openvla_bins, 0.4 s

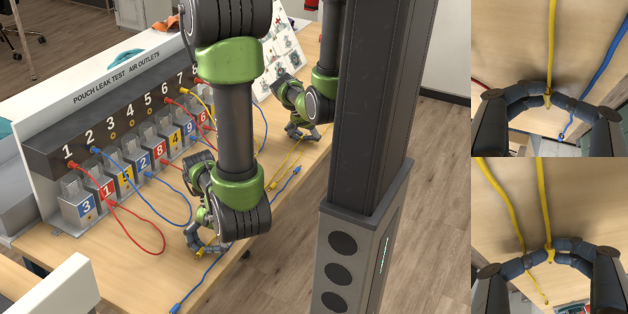R 232 -61 1739, 8 57 82, -84 -40 36, 6, tips 0 -10 126, 12 12 130, -12 13 131. L -86 250 1317, -26 88 40, 84 41 -36, 4, tips 0 9 124, 12 -11 130, -12 -13 131. Base. Camera 971, -2 -81 -58

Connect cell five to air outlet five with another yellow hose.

125 87 97 126 116 123 0 128 124 131 128 131 130 128 130 130 127 85 98 156 129 141 0 128 132 133 128 125 132 128 124 132 128 128 128
